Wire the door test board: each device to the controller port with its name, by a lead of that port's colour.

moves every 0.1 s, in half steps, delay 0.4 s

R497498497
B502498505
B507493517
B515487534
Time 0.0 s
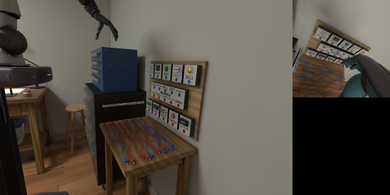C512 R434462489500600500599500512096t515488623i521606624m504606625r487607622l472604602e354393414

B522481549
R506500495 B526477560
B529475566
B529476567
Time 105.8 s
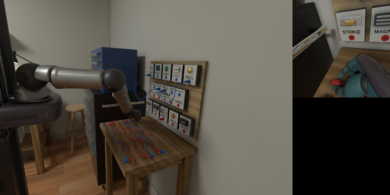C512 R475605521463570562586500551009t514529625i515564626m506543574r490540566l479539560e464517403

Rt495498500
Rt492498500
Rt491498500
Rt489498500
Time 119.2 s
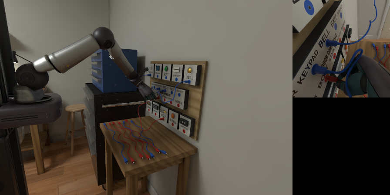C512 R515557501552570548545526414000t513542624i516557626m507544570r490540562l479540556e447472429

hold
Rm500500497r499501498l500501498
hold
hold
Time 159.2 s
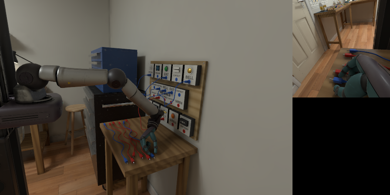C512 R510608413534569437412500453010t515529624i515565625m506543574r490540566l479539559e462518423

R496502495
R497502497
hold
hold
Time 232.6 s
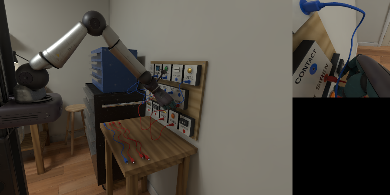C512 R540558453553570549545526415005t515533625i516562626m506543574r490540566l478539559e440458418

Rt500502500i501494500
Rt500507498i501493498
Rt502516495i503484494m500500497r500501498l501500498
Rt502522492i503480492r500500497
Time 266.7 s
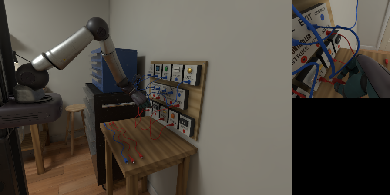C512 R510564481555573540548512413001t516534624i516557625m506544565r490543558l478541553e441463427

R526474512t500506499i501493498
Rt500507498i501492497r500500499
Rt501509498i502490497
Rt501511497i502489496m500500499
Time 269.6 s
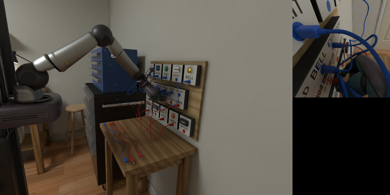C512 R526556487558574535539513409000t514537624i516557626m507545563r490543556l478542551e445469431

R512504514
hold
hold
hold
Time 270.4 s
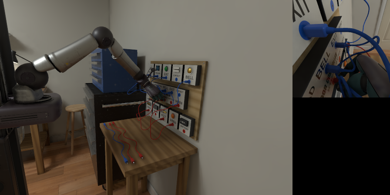C512 R527556488558574534539512409000t513538623i516558626m507545563r490543556l478542551e445471432

R497498497t503509497i502487495m500500502r499500503l501498502
R487494490500502500500t502496500i500501499m500499506r500496506l501498505
R472486482t502492501i500506500m500499506r500497508l501498507
R450472472500506500500t501491501i499507500l500499506
R431456462500508500500t500492501i499506500m500500502r500500504
R414440452499516498500t500494500m500500502r500500502l500500502
R405434447499522498500i500501500m500500502
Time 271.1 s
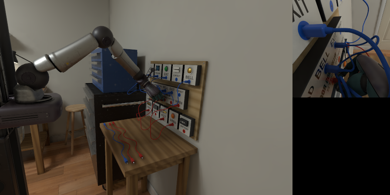C512 R526556488558574534538512408003t515534624i516560626m507544568r490540562l479539555e445469431

R395434439499528498500i500499500m500500502
R391446431497534497500t500502500m500500502
R391472419496540498500t501505499i501495499m500499503
R398502411496544498500t501511498i501491497m500499500r500501498l500500498
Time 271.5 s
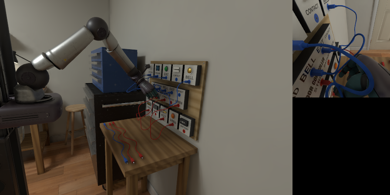C512 R514548481561573530532512406014t515526624i515566626m507544571r490540566l479539559e438459427

R412534404496546498500t500502500i500501500m499500502r499500500l501500500
R428558398496546498500i499503501r500500501
R447576395496544498500r500500501l500500501
R461588396496542498500
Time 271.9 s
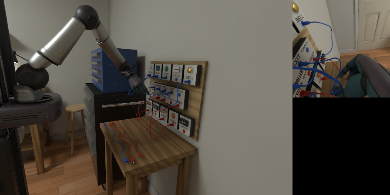C512 R497542469567573516512510401007t516530624i516561625m507543573r490540566l479539559e429450424

R473596397496542498500
R478598400497542500500e556556504
R485602402496542501500
R489602404496542501500
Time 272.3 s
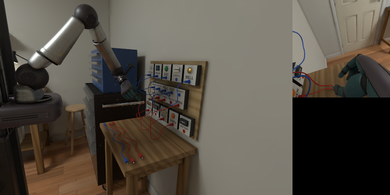C512 R488551454569572500491509401009t515530624i515564626m506544574r490540566l479539559e429450425

R495604405496542501500
R499604409496544498500
R507602415496548498500
R511596427496548501500
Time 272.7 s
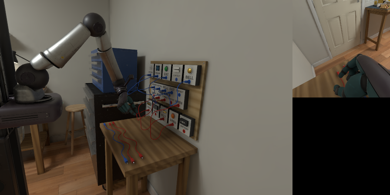C512 R485569436567572480465506406009t515529624i515564626m506544575r490540566l478539559e440461426

R519584442496550501500
R525570458496550501500
R530554480496548501500
R533542495496546501500
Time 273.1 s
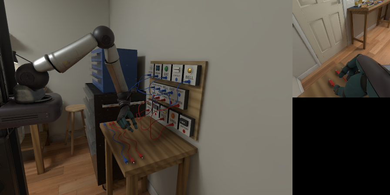C512 R485586421559571462443504418009t515529624i515564626m506544575r490540566l478539559e450475426

R534534505497542503500
R533532508498536501500
R528534502498528501500
R523534496500518500500
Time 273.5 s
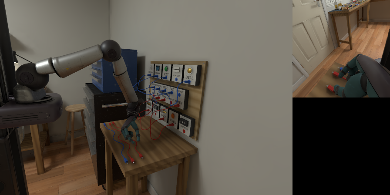C512 R489596416546570445423502437009t515529624i515564626m506544575r490540566l478539559e456489425

R515526493
R508514493500504500500
hold
hold
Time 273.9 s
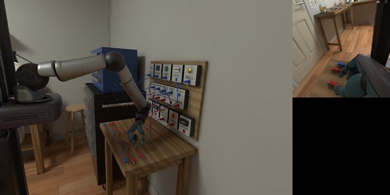C512 R494601416535570437413500451009t515529624i515564626m506544575r490540566l478539559e459500425

hold
hold
hold
R498500501
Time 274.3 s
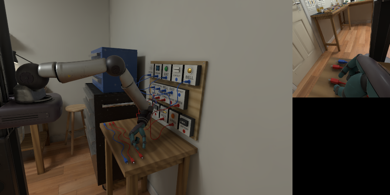C512 R495603416534570437412500453009t515529624i515564626m506544575r490540566l478539559e460502425

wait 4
R497508479499502498500
R497516463499504498500
R497526463
R498528476
R498526489
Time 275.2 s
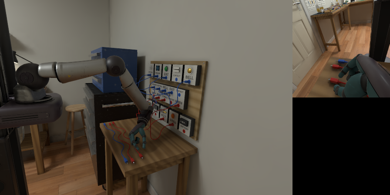C512 R495603416534570437412500453009t515529624i515564626m506544575r490540566l478539559e460503425

R499522493
hold
hold
hold
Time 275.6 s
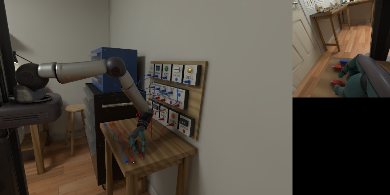C512 R495607411533569436411500454009t515529624i515564626m506544575r490540566l478539559e461506424

Rt500505500i501494500
hold
Ri501494500
Rt499504500i500494500
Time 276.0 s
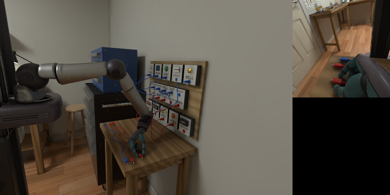C512 R495609411533569436411500455009t515530624i515564626m506544575r490540566l478539559e461507424

Rt499504500i500494500
Rt499503499i500495498
Rt500511496i502488495m501500497r500500498l501500498
Rt501519492i503482491r500500497
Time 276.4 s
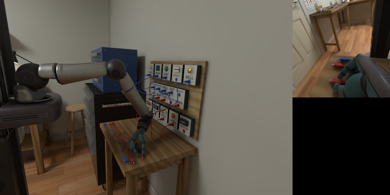C512 R495610411533569436411500454003t516533625i516559626m506544575r490540566l478539559e461507424

R499498498t501521492i504481492m500500497l501501497
R493480501500496500500t501518494i503484494m500500497r500500497
R484458503501492502500t500511497i501489496m500500497r500500497l501500497
R468440512501480502500t501508498i496491497m500500497l500500498
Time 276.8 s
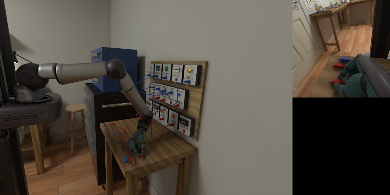C512 R495610411533569436411500454001t516534624i516556625m506544572r490540564l479539558e461507424

R450434519500470503500i499490496m500500497r500500497l500500498
R437438531500460503500m500500497l500500498
R430442539498454504500m500500497r500501497l500501498
R431446549498452504500
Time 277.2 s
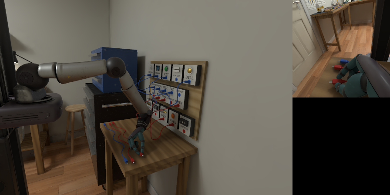C512 R493605411535569437413500451001t514535624i517557626m506544569r490540561l479540555e460501423

R434446559498450504500t502511497i502489497m500500497r500501498l500501498
R442444571498450504500t502510497i502490497
R448442581498450504500t501510497m500501498r499501498l500501499
R453440590495450504500l500501499
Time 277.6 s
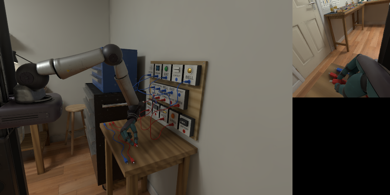C512 R483595418548570447427498431001t514534624i516556625m506544566r490541558l479540553e455487427

R458440599495450504500m500501499r499501499
R463444608495450504500r500501499
R470446613497450503500
R474450617497450503500
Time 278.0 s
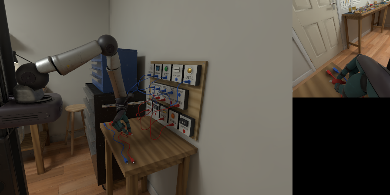C512 R475586431559571462450496414001t514534624i517556626m506545563r490542556l478542551e448477435

R478454619497450503500
R483462622497448503500
R490466624496448501500
R500474626496448501500e474504538
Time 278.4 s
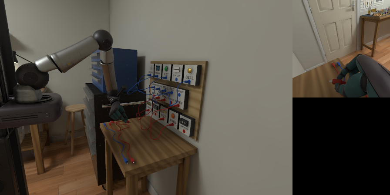C512 R470578450567571478476493403001t514534624i517556626m506545563r490543556l478542551e440471442

R510480626496450501500
R527488624496450501500
R546494621496450501500t502509497
R568506613497454500500t502512496i501488495
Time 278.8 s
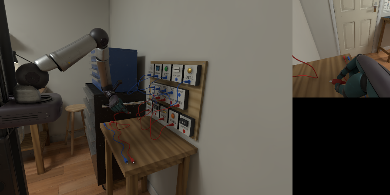C512 R469572471569572496504491401001t514534624i517556626m506545563r490543556l478542551e434469449

R586518603497460500500t503514496i502486495
R600538589499468498500t502516495i502484494
R605554573499476498500t503518494i503483493
R603570559500482500500t503520493i504480491
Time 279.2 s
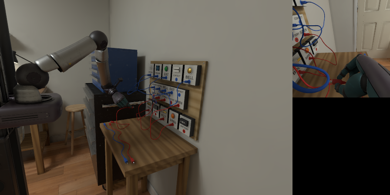C512 R475571492568573513531488406001t514534624i516556626m506545563r490543556l478542551e433472454

R600576546500486500500t503521492i504479490
R593568528500490500500i504479491
R584554515
R571534503
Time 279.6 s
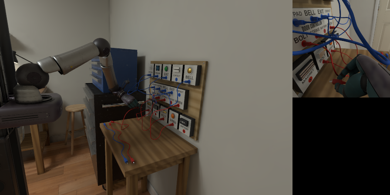C512 R491579506565573522545487412001t514535624i516556626m507545563r490543556l478542551e436482458

R556518497502498499500
R537508494t502518494i503482493
Rt502512497i502488496r500501500
Rt502510497i502490496
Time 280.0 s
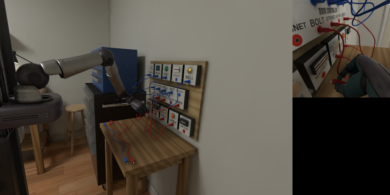C512 R505588510564573524549486414001t514535624i516556626m507545563r490543556l478542551e440494460

Ri502489496
hold
hold
hold
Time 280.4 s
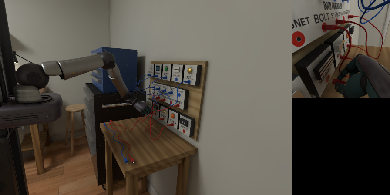C512 R510589510564573525549486414001t514534624i516556626m507545563r490543556l478542551e441496460

hold
hold
R499498496
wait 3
R500498500503508497500
R500498500505514493500
R501500502505518490500
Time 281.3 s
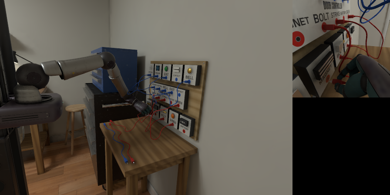C512 R510589509564572525549487414001t515534624i516556626m507545563r490543556l478542551e441496460

R504500502505520490500
R507502499505516493500
R507504499
R509504498
R509506498
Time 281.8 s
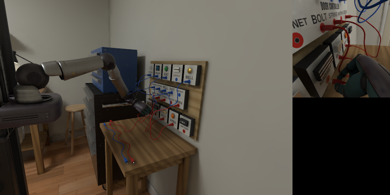C512 R510589510568570522542487410001t515534624i516556626m507545563r490543556l478542551e440500462

R508502501
R507500502
hold
Rt502513496i502487495
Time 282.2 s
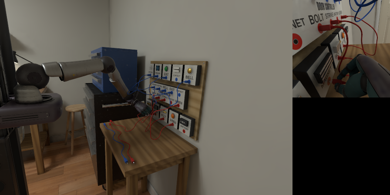C512 R512590510571568519537487408001t515534624i516556626m507545563r490543556l478542551e440503463

R503498500t502515495i502485494
Rt502517495i503483494
Rt503519494i504481493
Rt503520493i504479491
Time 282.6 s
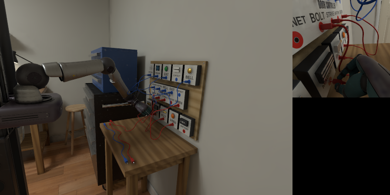C512 R512591510571568519537487408001t514535624i516556626m507545563r490543556l478542551e440504463

Rt503520492i502477490
hold
Ri502477490
hold
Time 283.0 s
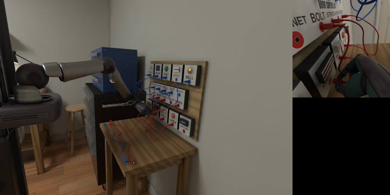C512 R513590510571568519537487408000t514537624i521557627m507545563r490543556l478542551e440504463

Rt506524491i504474488
R501498504t506525490i503472487
R505500509
R506500510
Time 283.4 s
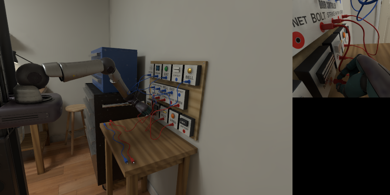C512 R513590510571568519537487408000t512536624i517557626m507545563r490543556l478542551e440504463

R509502511
R510502512
R515502514
R516502515
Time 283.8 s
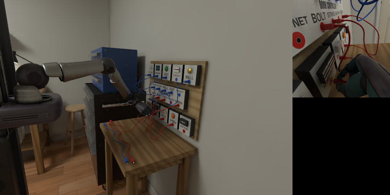C512 R513590511571568519537487408000t511537624i517557626m507545563r490543556l478542551e440505464

R515502514
R516504513
R515506511
hold
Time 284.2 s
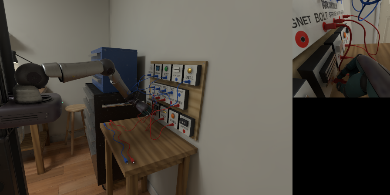C512 R514590512571568518536487408000t510538623i516558627m507545563r490543556l478542551e439507464

hold
hold
hold
R507500502500498500500t509521492
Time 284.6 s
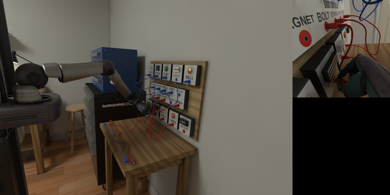C512 R514591512571568518536487408000t508539623i516559627m507545563r490543556l478542551e439508465

R502498496t508512496i503480492m500500502r500498502l501499502
R496498493498496501500t507498500i500496497m500499505r500498504l501498505
R491502489500492503500t507490501i499505498m500499510r500498509l501497506
R487502485498488504500t506490502i498506499m500499508r500499508l501498507
R482502482500486506500t504491501i498507499r500499505l500499504
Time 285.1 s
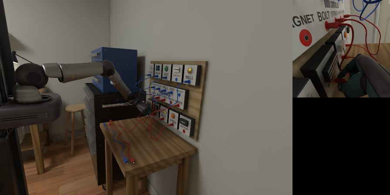C512 R514591512571568518536487408000t508539623i516559627m507545563r490543556l478542551e439507464

R480502480498486504500t501496501i499504500m500500502r500500502l500500503
R480502483498486504500t500499500i500501500m500500502r500500501
R485504486t499501500r500500501
hold
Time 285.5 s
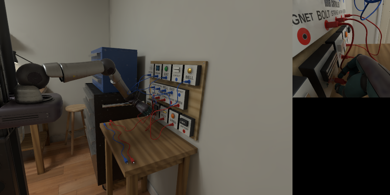C512 R513591511569569520540486409008t515530624i515563625m507544572r490541564l479539558e440503463

Ri500499500
hold
hold
Rt500505500i500496500
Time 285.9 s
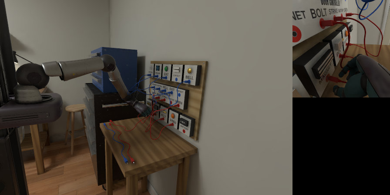C512 R510592509566571524546487412012t515528625i515565625m507544574r490540566l479539560e441499461

hold
R500498497500500503500t500505500i500496500
Rt500505500i501496500
Rt500505500i501496500
R499498498500500500500t500505500i501496500
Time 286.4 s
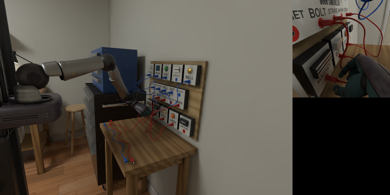C512 R510592509566571524547487413006t515532625i515562625m507544574r490540566l479539560e441499461

Rt500505500i500496500
Rt500501500i500499500
R502498499t501509497i501492497m500500499r500500499l500500499
R503498500t501509497i502491497m500500497r500500497l500500498
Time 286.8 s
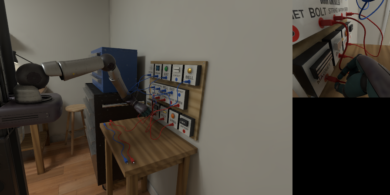C512 R510592509565572524547487413000t515537625i516558625m507544574r490540566l479539560e441499460

R505496503l501500497
R508496506t501510497i502490497m500500497r500500497
R511496509m500500497r500500497l501501498
R513496512t501508498i501491498r500501498
R516496515m500500499l500501499
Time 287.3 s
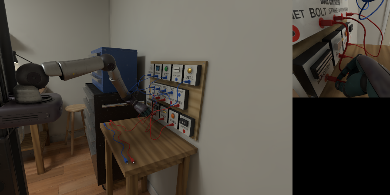C512 R510592509565572524547487413000t515539624i516557625m507544572r490540564l478539559e441499460

R518496518r500500501
R521496519t503508497i502488496
R519498516t506509497i502485495
Rt508510498i503483495r500500499
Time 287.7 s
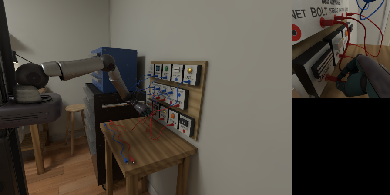C512 R510592509565572523546487412000t513540624i516559626m507544569r490541561l479540556e441500461

Rt509511497i503482494
Rt509512497i503480494
Rt510512497i504479493m500500499l500500499
Rt510513496i504478492
